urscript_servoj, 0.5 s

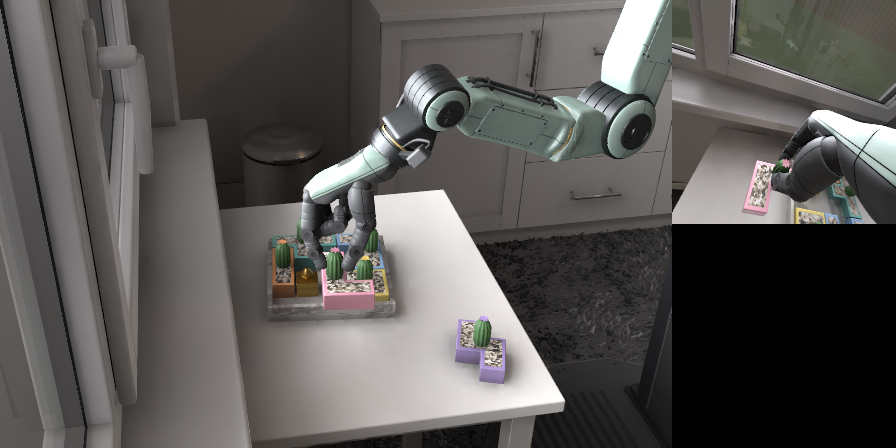R joints -18 10 103 -13 -77 42, 637 162 159, 8 23 -97, 94 -35 0, 7, tips 19 38 149, 21 74 150, 8 54 76, -14 51 68. Torso joints 673. Base. Camera 819 1171 851, -15 -84 -53, -98 18 0
servoj([-0.3115, 0.1823, 1.8037, -0.2252, -1.3432, 0.7257])
rq_move(239)
set_thumb([0.019, 0.038, 0.149])
set_index([0.021, 0.074, 0.150])
set_middle([0.008, 0.054, 0.076])
set_ring([-0.014, 0.051, 0.068])
set_torso([0.673])
set_base([0.000, 0.000, 0.0000])

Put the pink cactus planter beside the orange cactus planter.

servoj([-0.0997, 0.2128, 1.7592, 0.2134, -1.3182, 0.0913])
rq_move(255)
set_thumb([0.021, 0.046, 0.146])
set_index([0.023, 0.066, 0.147])
set_middle([0.008, 0.053, 0.077])
set_base([0.000, 0.000, -0.0002])
